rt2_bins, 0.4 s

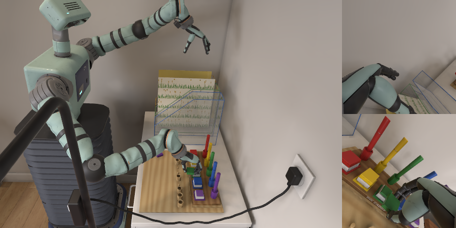R 585 -277 70, 3 -1 -100, 99 -12 4, 27, tips 13 19 104, 21 58 106, 6 59 105. L 601 36 489, 0 0 -100, -100 0 0, 81, tips 13 10 103, 18 -89 104, 3 -90 105. Camera 444 -965 799, 5 84 -54, 100 -3 5

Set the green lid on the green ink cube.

0 150 140 124 127 127 148 217 128 128 128 128 128 128 128 128 128 128 128 128 128 128 128 0 128 128 128 128 128 128 128 128 128
